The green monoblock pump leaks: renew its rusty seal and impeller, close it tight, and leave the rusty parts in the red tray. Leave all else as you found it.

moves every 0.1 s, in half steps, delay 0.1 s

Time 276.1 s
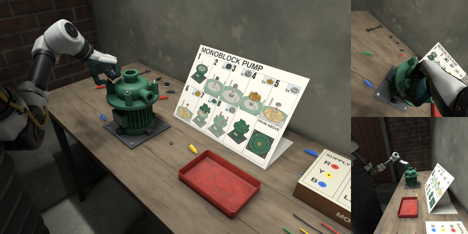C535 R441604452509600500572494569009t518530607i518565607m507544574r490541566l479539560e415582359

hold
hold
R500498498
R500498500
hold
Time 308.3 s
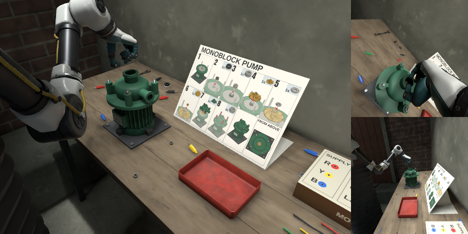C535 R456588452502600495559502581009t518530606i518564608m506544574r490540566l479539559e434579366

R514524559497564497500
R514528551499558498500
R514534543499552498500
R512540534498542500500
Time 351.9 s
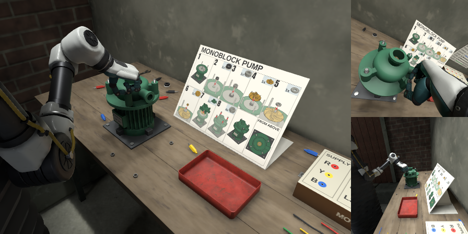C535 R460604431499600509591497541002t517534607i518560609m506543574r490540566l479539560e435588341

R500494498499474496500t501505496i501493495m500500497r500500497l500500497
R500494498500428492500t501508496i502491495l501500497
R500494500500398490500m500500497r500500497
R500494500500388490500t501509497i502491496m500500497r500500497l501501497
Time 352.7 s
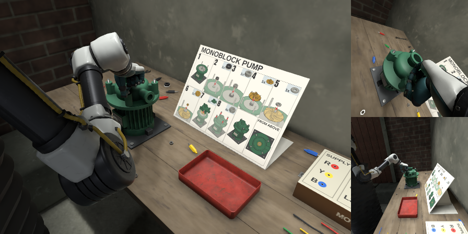C535 R461603432501600508506492600001t518534606i519558608m506544567r490540560l479540554e466580328

R496496501500406494500
R496496501501410494500m500501497r500501498l500501498
R496496501501420494500
R498496500501430496500
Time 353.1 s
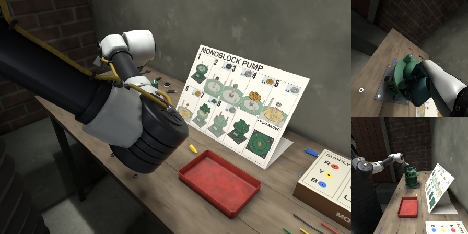C535 R460603432501600509442494581002t517534606i519558608m506544564r490541557l479540552e488563330

R498496500500466498500t501504498i501495498m500500501
R498496500500518502500t500499500i500501500m500499501r500500501l500499501
R498496500499558504500t500497501i500503500
R499498498500578506500t500495501i499505500
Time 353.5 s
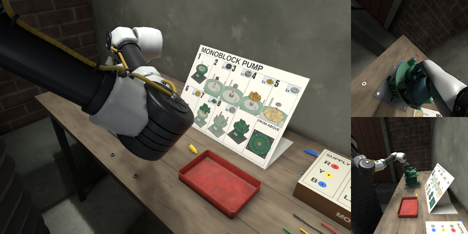C535 R461603432501600508435494576003t517533606i519558608m506544564r490541557l478540552e490560333

R499498498502586507500t500495501
R498498500502592509500t500499499i499504500m500500503r500500502l501500502
R498496500502596509500m500500506r500500503l501499503
R500498500500602506500m500500506r500500504
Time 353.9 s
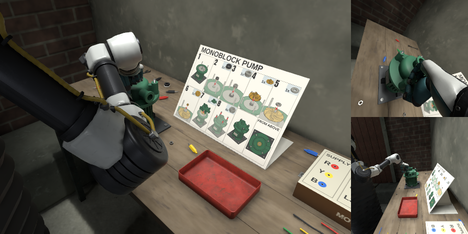C535 R461603432499600509492491599009t517529607i518564608m506543566r490541559l479540553e480571326

R498498500500610506500m500500506r499500504
R496498499500614508500t500505500i500494499m500500505r500499505l500500505
R496498499500618508500r500499504
R496498499498608508500
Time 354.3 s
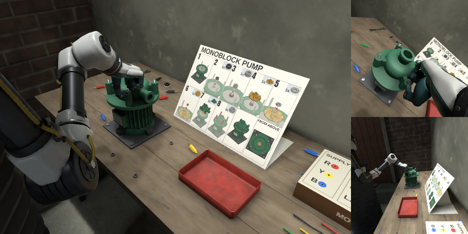C535 R461603431499600509566493575005t517532606i518562608m507543573r490540565l479539558e448587332

R496496499499588506500t500498500i500500499
R498496500500548502500t501501499i501497499m500500499r500500499l500500499
R498498500499496498500t501502498i501497498m500500497r500500497l500500497
R498498500497444495500t501504498i501496499
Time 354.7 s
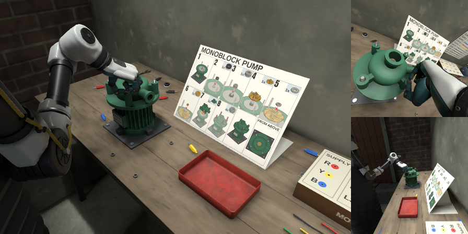C535 R461603431500600509594497534002t518533606i519559607m507543574r490540565l479539559e432588344

R500496498498408491500i500496499m500500497r500500497l501500497
R500496500500390490500t500504499m500500497r500500497l501501498
R498498501500384490500t500505498i501495498m500500497l500501498
R498498501500386492500t499506498i501494498m500500497r500501498l500501498
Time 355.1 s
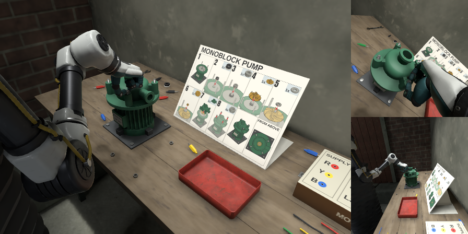C535 R461603432501600508551492585002t518534606i518558607m507543569r490540561l479540556e446588334

R496498501500394492500t500507497m500500497r500501498
R496500501500398492500t500508497i501493497l500501498
R496500501500404494500t500508496i501492496m500501498r499501498
R496500499498412493500t501509496i502491496m500501498l500501498
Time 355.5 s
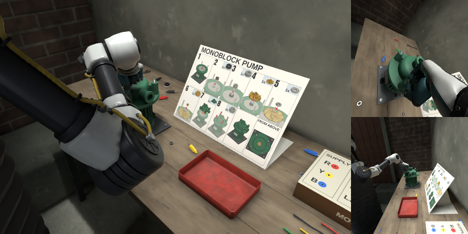C535 R461603432501600509477492597002t518534606i518558607m507543566r491541559l479541553e478572327

R496500501500414494500
R496500499499424496500t501509495m500501498r500501498
R496498499499442498500
R496498499500468498500
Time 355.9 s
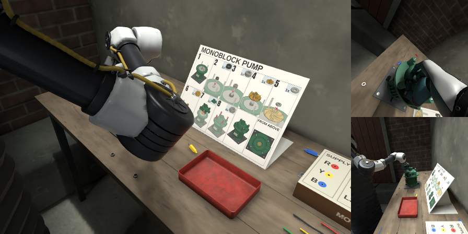C535 R460603432501600509427494568002t517534606i520558607m507545564r490542557l478541552e490560333

R496498499500488500500
R499498498500498500500
hold
hold
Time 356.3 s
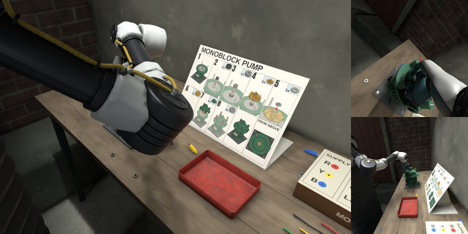C535 R460603432500600509421494561002t517534606i520557608m507545563r490542557l478541552e490560336

R499500498500526502500t501506497i500494497
R499500498499554504500t500501499i500499499
R500500498501572504500t500498500i500501500
R500500498500582506500t500496500i500503500
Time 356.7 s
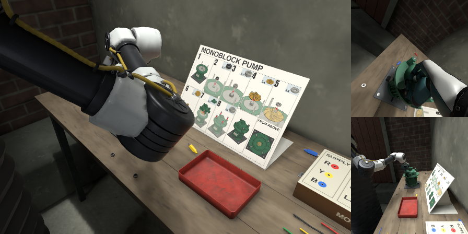C535 R460603432500600508439494579002t517534606i519558608m507545563r490542557l478541552e490560333

R499500498500588508500t500494502i500504500
R498498500502596509500t500497500i500503500
R498496500502600507500i500502500
R498496500500608506500i500502500m500499502r500499501l500499501
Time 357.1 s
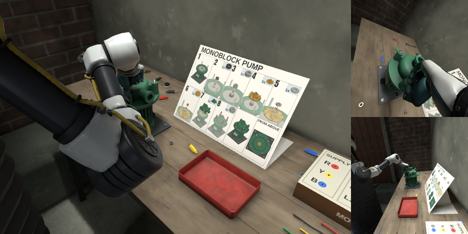C535 R461603431499600509499491600010t517529607i519562608m507545563r490542557l478541552e478573326

R498496500500612508500t501504500i499497500m500498511r500498509l501498508
R498496500500616508500t500505500i499495500r500498509
R498496500500618508500
R496496499500604506500t500503500i499500500
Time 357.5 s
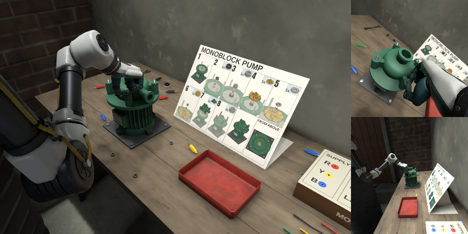C535 R461603431499600509572495569004t517533606i518560608m507543573r490540565l479539559e446588334

R496496499499576504500t500498500i500499500
R498496500500526500500t501502498i501495498m500500499r500500499l500500499
R500496500499474496500t501505497i501492496m500500497r500500497l500500497
R500498498500428492500t501508496i502491495
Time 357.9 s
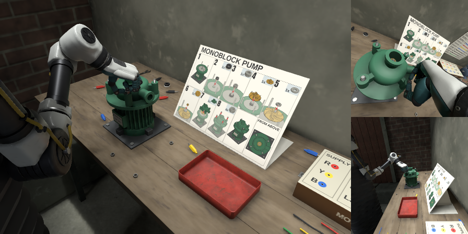C535 R461603431500600509592497538002t517533606i518558608m507543573r490540565l479539559e432588344

R500496500500400490500m500500497r500500497l501500497
R500496502500388490500t501509496i502491496m500500497r500500497
R498498501500386492500m500500497l501501498
R496498501500390492500m500500497r500500497l500500498
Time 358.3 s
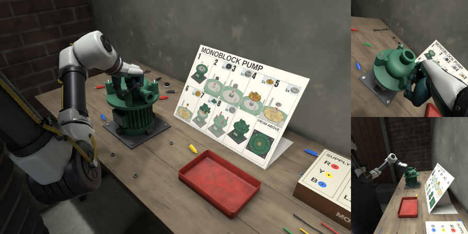C535 R461603432501600509544492589002t518534606i519558608m507543569r490540561l479539555e450587332

R496498501500396492500
R496498501500404492500m500500497r500501497l500500498
R496498501500406494500
R496498501500410494500m500500497l500501498
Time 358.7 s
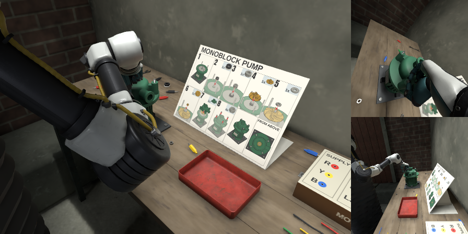C535 R461603432501600509470492595001t517534606i519558608m507543566r490540558l479540553e481570327

R496498499500420494500
R496498499499430496500t502508496m500501498r500501499
R496498499499468498500t501504498i500496498m500501500
R496498499500518502500t500499500i500501500m500500501r500500501l500500501
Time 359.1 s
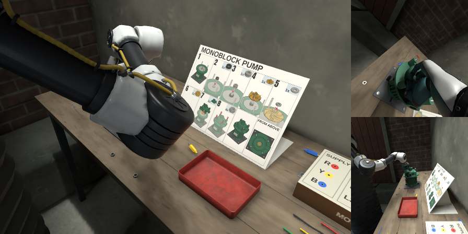C535 R460603432501600509425495566002t517534606i519558608m507544563r490541557l479541552e490560334

R499498498501558504500t500497500i500503500r500499501
R499498498500578506500t500495500i500505500
R499498498502588509500
R498498500502594509500t500499500i499504500m500500502r500500501l500499501
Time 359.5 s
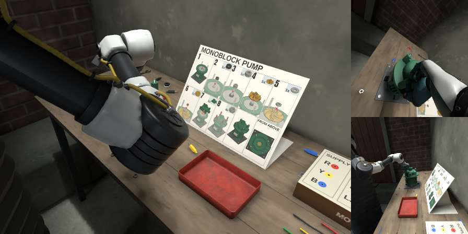C535 R461603432500600508459493591007t517530606i519561608m507544564r490541558l478541553e488563329

R498498500502598507500i499502500m500500506r500500503l500500503
R500496502500604506500m500500506l500500503
R498496500500610508500i499500500m499500506l501500502
R498496500500616508500t501505500i500495500m499500505r500500506l501499505
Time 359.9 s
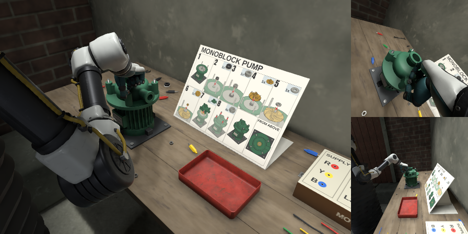C535 R461603431500600508530492595009t517530606i518564608m507543570r490541561l478540555e466581327

R498498500500618508500
R496496499500610506500t500504500i500495500
R496496499501590504500t500498500i500499500
R498496500500550502500t501502498i501496498m500500499r500500499l500500499
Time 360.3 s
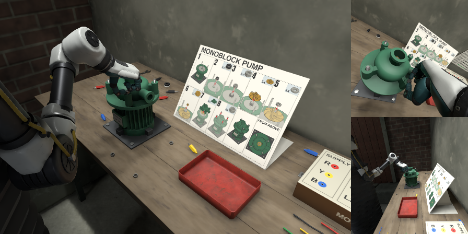C535 R461603431500600509589496546003t517534606i518560608m506543574r490540566l479539560e437588340

R498496500499494498500t501505497i502493496m500500497r500500497l500500497
R498496500500444494500t501507496i502492495l501500497
R500496498500408492500t500508496i501492496m500500497r500500497
R500496500500392490500t501509497m500500497r499500497l501500497
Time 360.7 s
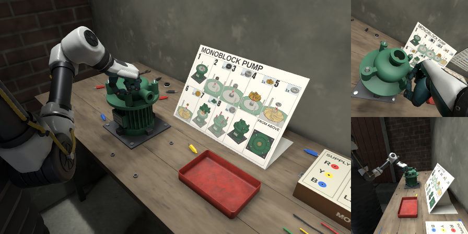C535 R461603431500600508581495558002t518534605i519558607m506543571r491540563l479539557e435588341

R500496502500386490500m500500497
R500496502500388492500m500500497r500500497l500500498
R498498501500394492500t500509496m500500497r500501497l500500498
R496498501500400492500
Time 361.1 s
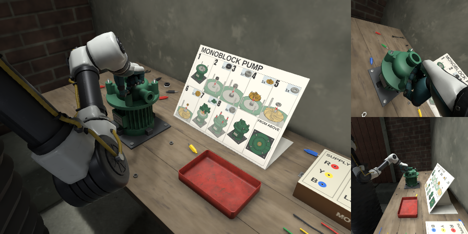C535 R461603432501600508513492599001t519534606i518558607m506543567r490540560l479539554e464582328

R496498501500406494500i502491496m500500497r500501497l500501498
R496498501500410494500
R496498501500416494500
R496498501500424494500m500501499r499501499l500501499
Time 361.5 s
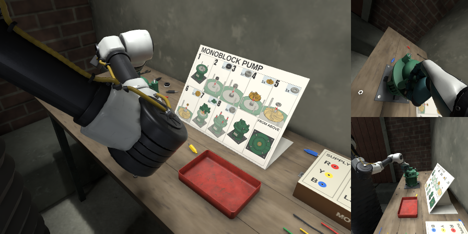C535 R461603432501600509447493585001t518534606i519558608m506543564r490541557l479540552e487564329

R496498499499448498500t500506497i500494497r500501499
R498498500500498502500t500501499i500499499m500500501r501500500
R500498500501544504500t500499500i500502500m500499501r500499501l500499501
R500498498501572504500t500496501i500504500
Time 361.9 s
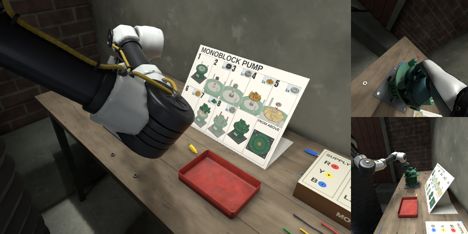C535 R460603432500600508431494572002t517534606i519558607m506544564r491542557l478541551e490560334

R499498498500584506500t501495500i500505500
R498498500502590507500t501497500i500503500
R498496501502596507500i500502500m500500502r500500501l501500501
R498496500502602509500i499501500m500500505r500499504l500500503
